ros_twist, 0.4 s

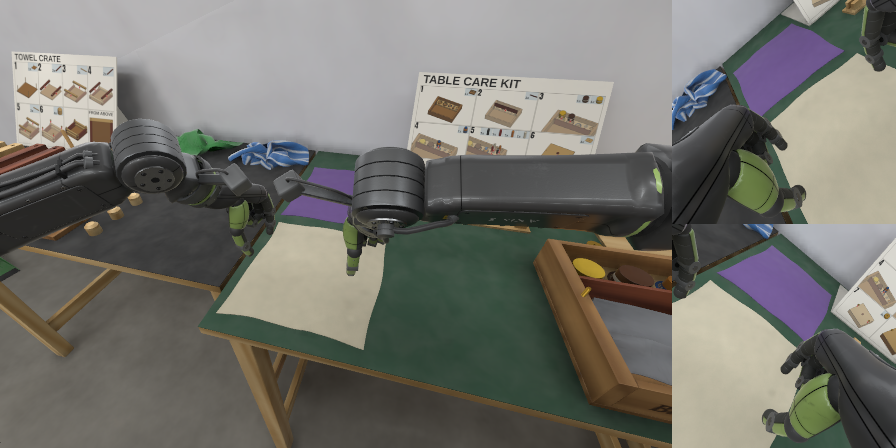R 443 69 79, -1 10 -99, 100 9 0, 29, tips 15 16 124, 15 77 126, 6 44 75, -10 40 66, -22 39 60. L 446 238 79, -3 -11 -99, -98 19 0, 29, tips 15 -16 124, 15 -77 126, 7 -44 74, -10 -40 66, -21 -39 59. Base. Camera 105 21 417, 76 17 -63, 22 -97 0

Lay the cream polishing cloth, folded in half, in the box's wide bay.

right_twist: {linear: {x: 0.012, y: -0.006, z: -0.046}, angular: {x: 0.00, y: 0.00, z: -0.06}}
right_gripper: {position: 0.029}
right_thumb: {thumb_x: 0.000, thumb_y: 0.000, thumb_z: 0.000}
right_index: {index_x: 0.000, index_y: 0.000, index_z: 0.000}
right_middle: {middle_x: 0.000, middle_y: 0.000, middle_z: 0.000}
right_ring: {ring_x: 0.000, ring_y: 0.000, ring_z: 0.000}
right_little: {little_x: 0.000, little_y: 0.000, little_z: 0.000}
left_twist: {linear: {x: 0.020, y: 0.010, z: -0.044}, angular: {x: 0.02, y: -0.01, z: 0.12}}
left_gripper: {position: 0.029}
left_thumb: {thumb_x: 0.000, thumb_y: 0.000, thumb_z: 0.000}
left_index: {index_x: 0.000, index_y: 0.000, index_z: 0.000}
left_middle: {middle_x: 0.000, middle_y: 0.000, middle_z: 0.000}
left_ring: {ring_x: 0.000, ring_y: 0.000, ring_z: 0.000}
left_little: {little_x: 0.000, little_y: 0.000, little_z: 0.000}
cmd_vel: {linear: {x: 0.000, y: 0.000}, angular: {z: 0.000}}
